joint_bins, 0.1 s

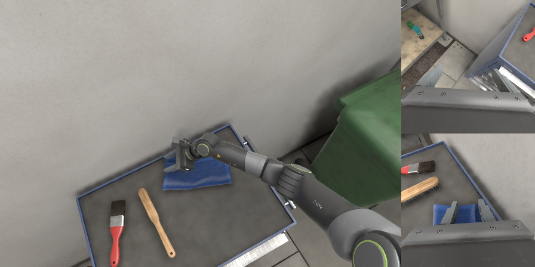R joints 19 36 65 -114 46 -43, 647 -439 1012, 72 26 -64, 34 -94 0, 45. L joints 12 21 103 -145 75 -2, 571 268 1062, 58 -29 -76, -25 -95 17, 110. Torso joints 935. Camera 342 -144 1906, 22 -44 -87, -95 -31 -8

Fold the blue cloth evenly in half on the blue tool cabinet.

130 126 120 132 125 120 103 128 128 128 128 128 128 255 128
